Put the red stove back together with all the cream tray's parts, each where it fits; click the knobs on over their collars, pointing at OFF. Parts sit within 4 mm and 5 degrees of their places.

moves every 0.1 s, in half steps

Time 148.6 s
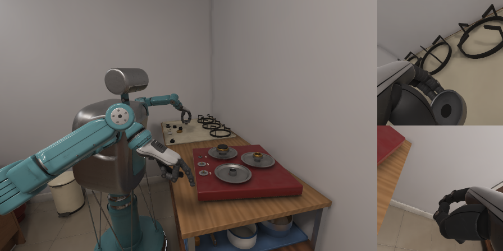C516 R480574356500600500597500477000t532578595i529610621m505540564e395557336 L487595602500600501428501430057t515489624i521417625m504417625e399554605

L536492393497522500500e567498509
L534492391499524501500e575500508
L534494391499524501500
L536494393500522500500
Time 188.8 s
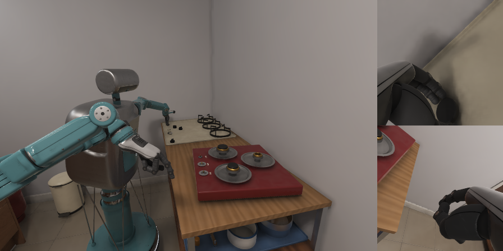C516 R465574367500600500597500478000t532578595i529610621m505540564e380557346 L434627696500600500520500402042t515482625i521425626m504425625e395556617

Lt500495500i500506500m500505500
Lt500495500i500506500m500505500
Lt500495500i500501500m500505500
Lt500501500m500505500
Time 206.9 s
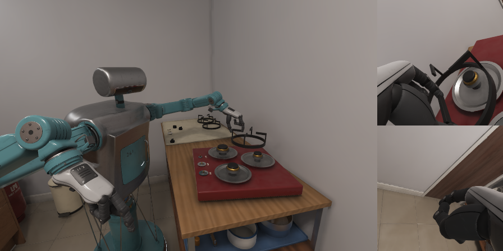C516 R449574326500600500588500453000t532578595i529610621m505540564e362556328 L562582486515599491415517550030t515484625i516421625m506455563e491555558

L533514435499528499500
L528514448500522497500
L522512459499516496500t504466491
L514508471497512497500
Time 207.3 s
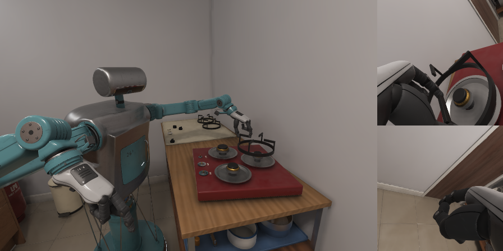C516 R449574326500600500588500453000t532578595i529610621m505540564e362556328 L568585474513599490425517564030t515484625i516421625m506455563e497557548

L510506481499508499500
L505502490499504499500
hold
L500496500497500497500
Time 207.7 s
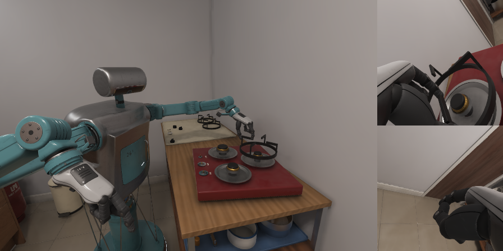C516 R449574326500600500588500453000t532578595i529610621m505540564e362556328 L570586471513599489428517567030t516484625i516421625m506455563e499557545

hold
hold
L500524503497498497500
L500548503
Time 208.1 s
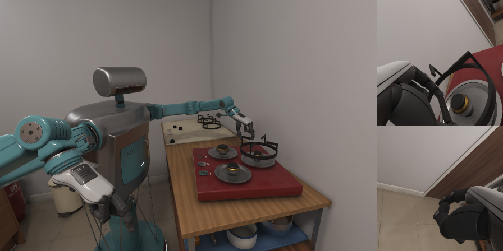C516 R449574326500600500588500453000t532578595i529610621m505540564e362556328 L570588471514598488428518567030t516484625i516421625m506455563e498558546

L500554503499498499500e495516507
L500544500
L499534501
L499526501
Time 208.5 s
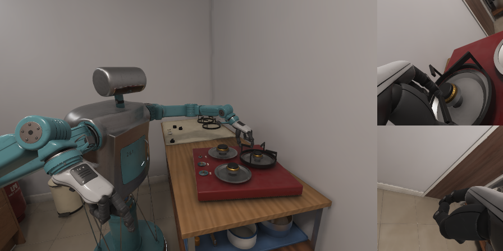C516 R449574326500600500588500453000t532578595i529610621m505540564e361556328 L570599472514598488427518566030t516484625i516421626m506455563e498562547

L500512500
hold
hold
hold
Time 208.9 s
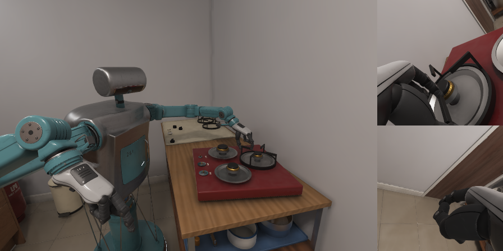C516 R449574326500600500588500453000t532578595i529610621m505540564e361556328 L570601472514598488427519566030t516484625i516421625m506455563e497563547

L500500500500500500500t502482497i501517497
L500502500t501500500i500501500
Lt500501500i500499500
Lt500501500i500498500
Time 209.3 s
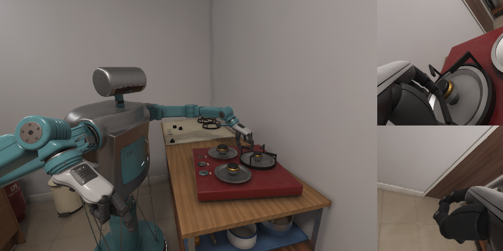C516 R449574326500600500588500453000t532578595i529610621m505540564e361556328 L570601471514598488427518566034t516486625i516420626m506455563e498563547

Lt500501500i500498500
L500498503t500502500i500498500
L498480513500496500500t499506499i500495500m500501504
L495462531500490500500t499504500m500501507
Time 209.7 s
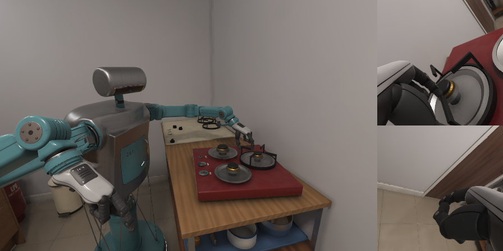C516 R449574326500600500588500453000t532578595i529610621m505540564e361556328 L570599473514598488426519565038t516489625i516416626m506456564e497562548

L489464563500482500500t499502500m500502507
L484478593499474501500i500501500m500500506
L481488605499470501500t500499500i499502500m500500504
L481492608501470501500m500499503
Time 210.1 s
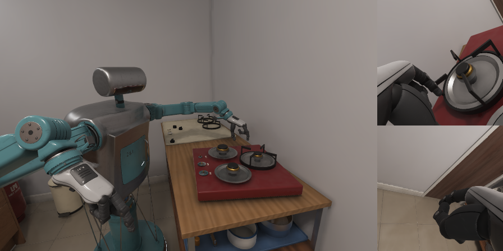C516 R449574326500600500588500453000t532578595i529610621m505540564e361556328 L567594490516598490416519551040t515491625i516415626m506457572e489560560

L483494607501470501500
L483496607500468500500i500501500
L481498608500468500500
L481498608501470501500
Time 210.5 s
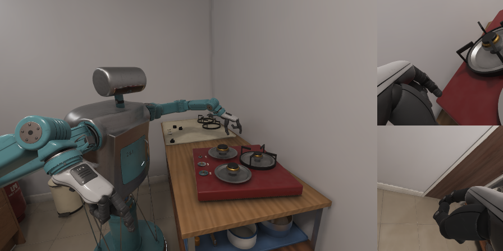C516 R449574326500600500588500453000t532578595i529610621m505540564e361556328 L563593514518598494407519530039t515491625i515416626m506456574e476557572

L481500608501470501500
L483502607500468500500
L483502607500468500500
L483500607500470500500
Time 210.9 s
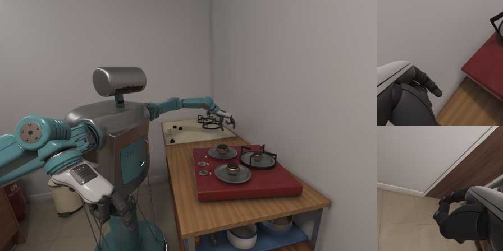C516 R449574326500600500588500453000t532578595i529610621m505540564e361556328 L559593537519598498402519508039t515491625i515416626m506456574e464554579

L481502608500470500500
L481502608501468501500e455490519
L481504608501468501500e462496515
L484504608500468500500
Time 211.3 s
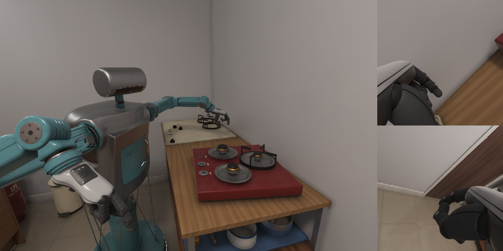C516 R449574326500600500588500453000t532578595i529610621m505540564e362556328 L554593560518598503403518485039t515491625i515416626m506456574e454552583

L484504608500468500500
L481506608501468501500
L483506607500470500500
L481506608500470500500
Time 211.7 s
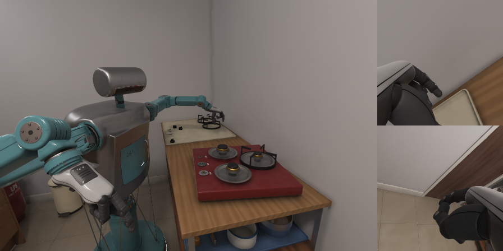C516 R449574326500600500588500453000t532578595i529610621m505540564e362556328 L550594584517598506409518463039t515491625i515416626m506456574e448550585

L481506608500468500500
L483506607501468501500
L483508607503468500500
L483508607501470499500e506508500
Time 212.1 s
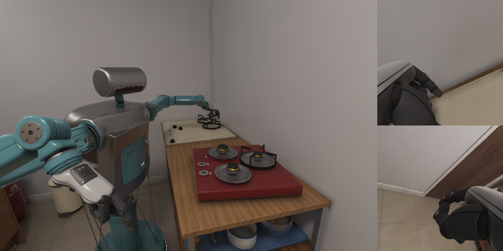C516 R449574326500600500588500453000t532578595i529610621m505540564e362556328 L546596607515598510420518443039t515491625i515416626m506456574e446549585

L484510608500470500500
L486510607500468500500
L484512605503468500500
L485510600503470500500
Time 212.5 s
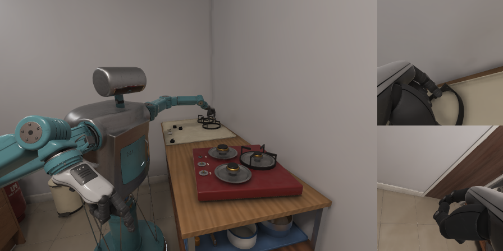C516 R449574326500600500588500453000t532578595i529610621m505540564e361556328 L542598630512598513435518426039t515491625i515416626m506456574e451551584

L487510581503476500500
L491508556501484499500
L497504530501492499500
L500502508
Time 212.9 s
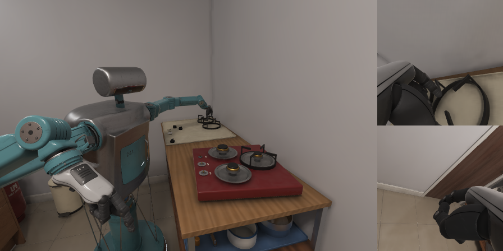C516 R449574326500600500588500453000t532578595i529610621m505540564e361556328 L540600644511598515446518418039t515491625i515416626m506456574e457553582

hold
L499500501
hold
L500500500 B499501500
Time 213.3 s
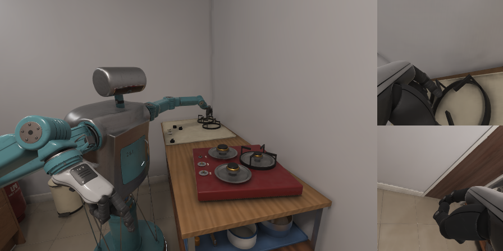C516 R449574326500600500588500453000t532578595i529610621m505540564e361556328 L540600644511598515446518418039t515491625i515416626m506456574e456553582

B496506500
B491516500
B484527500
B478537499
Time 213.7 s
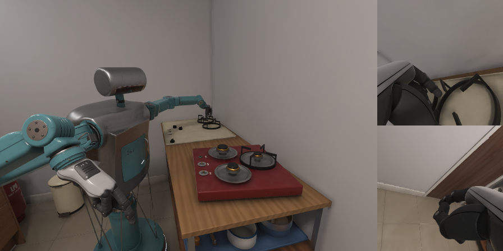C516 R447574333500600500588500453000t532578595i529610621m505540564e360556336 L538600651511598515446519418039t515491625i515416626m506456574e455553590

B473544499
B470549499
B468552499
B468552499
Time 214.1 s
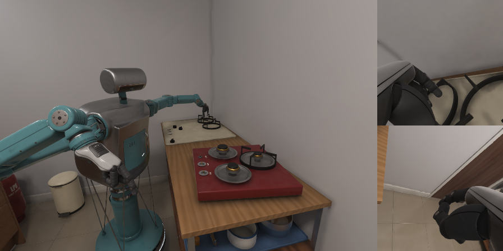C516 R441574357500600500588500453000t532578595i529610621m505540564e354556360 L533600675511598515445519418039t515491625i515416626m506456574e450553614

B470549500
B473544500
B478537499
B483529499
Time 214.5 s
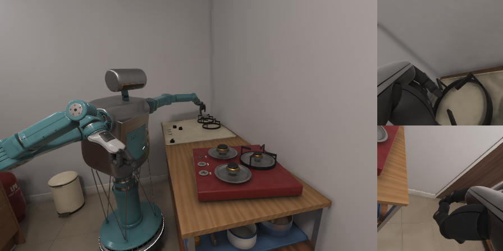C516 R436574381500600500588499453000t532578595i529610621m505540564e348556383 L528600698511598515445518418039t515491625i515416626m506456574e445553637

B489519500
B495508500
hold
hold
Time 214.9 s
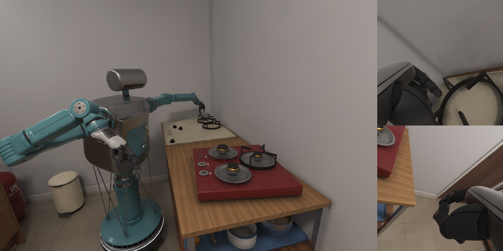C516 R434574386500600500588500453000t532578595i529610621m505540564e347556389 L527600704511598515445518418039t515491625i515416626m506456574e443553643

hold
hold
hold
hold
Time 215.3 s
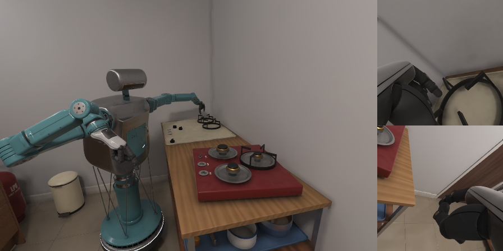C516 R434574386500600500588500453000t532578595i529610621m505540564e347556389 L527600703511598515445519418039t515491625i515416626m506456574e443553642

hold
L498528504
L497554505
L498558504
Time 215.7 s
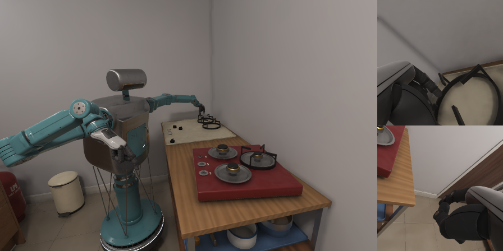C516 R434574386500600500588500453000t532578595i529610621m505540564e347556389 L526607704511598515445518418039t515491625i515416626m506456574e444554642

L499548501
L500540500
L500532500
L500520500501500501500
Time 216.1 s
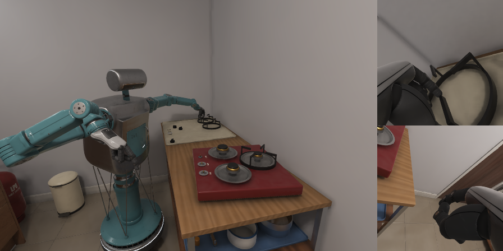C516 R434574386500600500588500453000t532578595i529610621m505540564e347556389 L526615704511598515445519418039t515491625i515416626m506456574e446555642

hold
hold
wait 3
L500500497
hold
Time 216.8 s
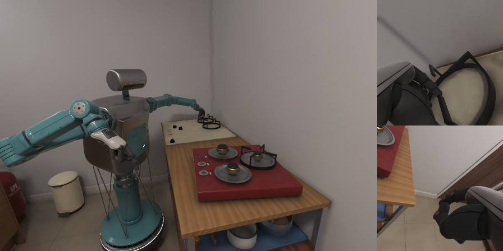C516 R434574386500600500588500453000t532578595i529610621m505540564e347556389 L527616704510598516445519419039t515491625i515416626m506456574e446556641

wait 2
Lt500496500i500504500
hold
Li500505500
Lt500497500i500499500
Lt500497500
Lt500496500
Lt500501500
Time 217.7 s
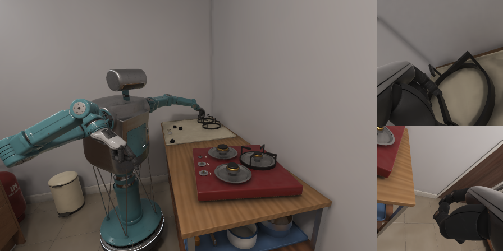C516 R434574386500600500588500453000t532578595i529610621m505540564e347556389 L526616704510598516445519419032t515485625i515419626m506456574e446556641

Lt501489499i501512499m500500499
Lt502477495i503525496m500500497
Lt503468491i504532492
Li503531492m500500497
Lt503467491i503534491m500500497
L503492500t502467491m500500497
L503478500m500500497
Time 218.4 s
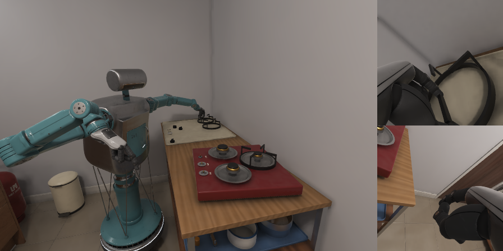C516 R435574386500600500588500453000t532578595i529610621m505540564e347556389 L526615704510598515445518418030t516483624i516421625m506456569e446556641

L501458499
L499442496501502499500m500500497
L497434481501506499500
L498432459501510499500t504467491i502533491m500500497
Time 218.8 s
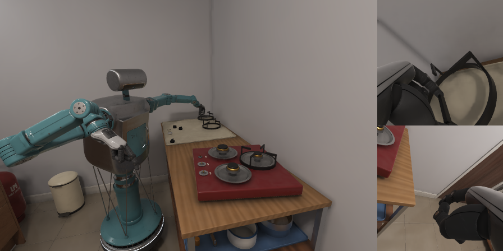C516 R435574386500600500588500453000t532578595i529610621m505540564e347556389 L527605702510598515443518419030t514483624i517420626m506456565e443553643

L499434436501516499500
L500438416501520499500
L500446404499522499500m500499499
L500452398499524499500e461494508
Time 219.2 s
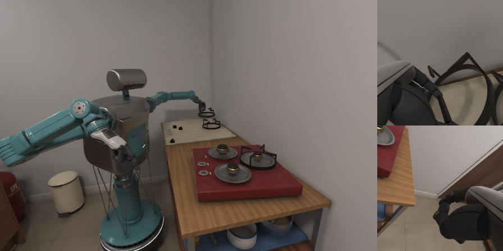C516 R435574386500600500588500453000t532578595i529610621m505540564e347556389 L527593685512598513433518428030t516483624i514421625m506456563e433549645

L500458395500526500500
L499462394500526500500
L497464392500526500500
L499466391499526499500
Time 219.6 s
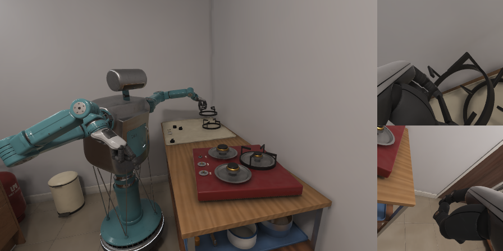C516 R435574386500600500588500453000t532578595i529610621m505540564e347556389 L527584663514598511421518441030t516483624i514421625m506455563e427548646

L502470391499526499500
L500472390500528497500
L500474390501528499500
L500476390500526500500e520510498
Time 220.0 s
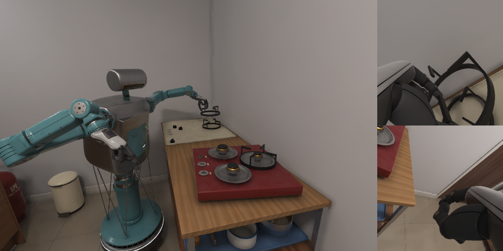C516 R435574386500600500588500453000t532578595i529610621m505540564e347556389 L527579640517598508411519458030t516483624i514421625m506455563e427547646

L500478390499526499500
L500480390499526499500
L500480390500526500500
L499482388500528500500t502466490
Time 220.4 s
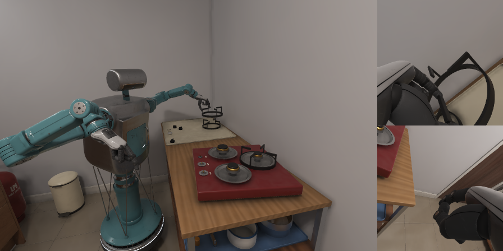C516 R434574386500600500588500453000t532578595i529610621m505540564e347556389 L527575616517598505405518476030t516483624i514421625m506455563e435549645

L499484391499528499500
L499486391499526499500
L500486390500526497500
L500488390500526497500t501467490
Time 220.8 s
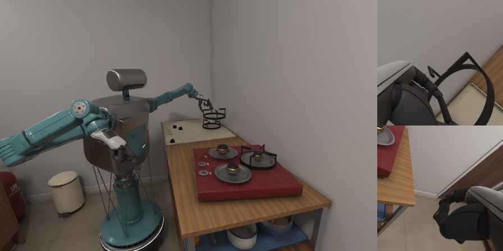C516 R435574386500600500588500453000t532578595i529610621m505540564e347556389 L528572592518598501402518495030t516483624i514421625m506455563e447551641

L500490390499526499500
L499492388499528499500
L499496388500528497500e566504457
L499496391500526497500
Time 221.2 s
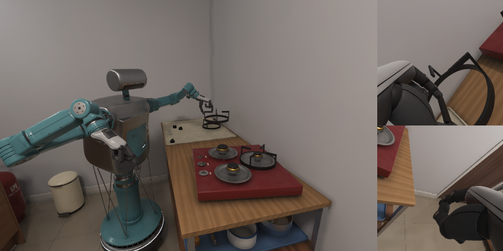C516 R435574386500600500588500453000t532578595i529610621m505540564e347556389 L528571568518598497403518515030t514483624i514421625m506455563e462553633

L499498391499526499500
L499504391499528499500
L500506390499528499500
L500508390499526499500
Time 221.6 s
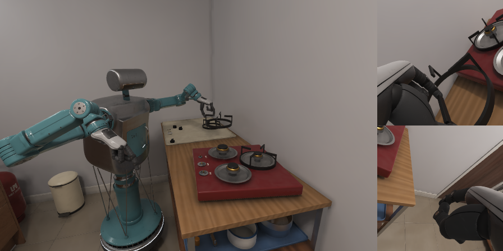C516 R435574386500600500588500453000t532578595i529610621m505540564e347556389 L528572544516598494408517534030t514483624i514421625m506455563e476555620

L499512391497526497500
L499516391497526497500e542510433
L500520395499526499500e536508433
L498522399499524499500e532512434
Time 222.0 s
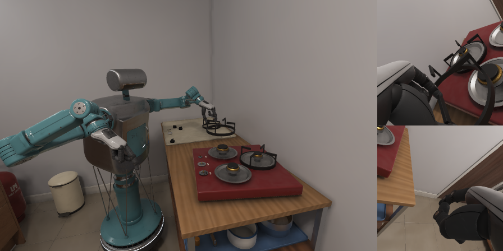C516 R435574386500600500588500453000t532578595i529610621m505540564e347556389 L528576520515599491416517551030t514483624i514421625m506455563e486557605

L498524411497522497500e525516440
L499526423497518497500e518516449
L501522438497514497500e512514457
L500520452499512499500e508512466
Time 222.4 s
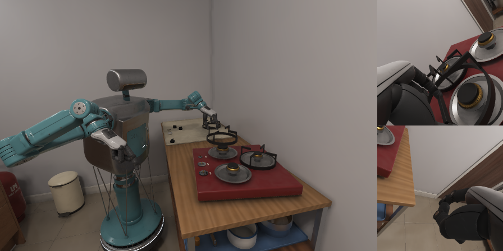C516 R435574386500600500588500453000t532578595i529610621m505540564e347556389 L528582503513598489424517562030t514483624i514421625m506455563e490561593

L499516463499510499500e506510476
L499512474497506497500e502508485
L499506484497504497500
hold
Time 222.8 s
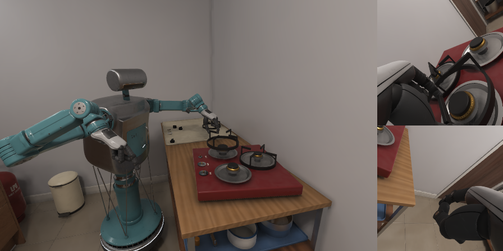C516 R435574386500600500588500453000t532578595i529610621m505540564e347556389 L528585497513598488428518567030t514483624i514421625m506455563e491562588

hold
hold
L501524501497498497500
L501550501
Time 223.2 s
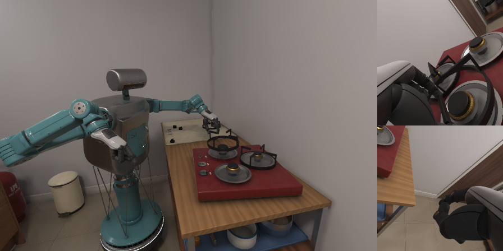C516 R434574386500600500588500453000t532578595i529610621m505540564e347556389 L529587497514598487427519566030t514483624i514421625m506455563e491563589

L500560503
L499548501497500497500
L499538501
L500526500
